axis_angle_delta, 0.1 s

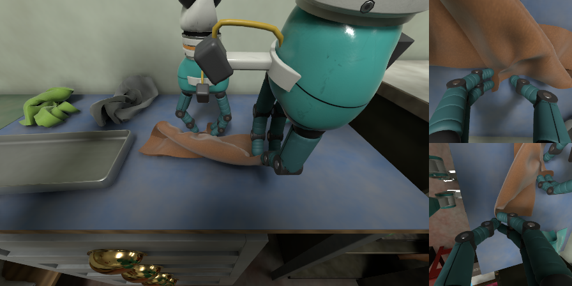R 332 -70 906, 24 0 -97, 97 1 24, 0, tips 0 -9 146, 12 2 147, -12 1 147. L 469 21 839, 1 1 -100, 1 100 1, 27, tips 0 25 146, 12 -19 147, -12 -18 147. Base. Head 0 43. Camera 191 1 1050, 73 0 -68, 0 -100 0

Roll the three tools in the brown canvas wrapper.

right position: 0.1 -0.1 0.0; thumb: 0.0 2.6 -1.5; index: 0.0 -1.8 -1.0; middle: 0.0 -1.9 -1.0
left position: -0.2 -0.5 -0.4; rotation: -0.95 0.29 -0.12 0.5; gripper: 1.0; thumb: 0.0 -0.7 -0.1; index: 0.0 0.3 0.0; middle: 0.0 0.2 0.0
base: 0.0 0.0 0.0
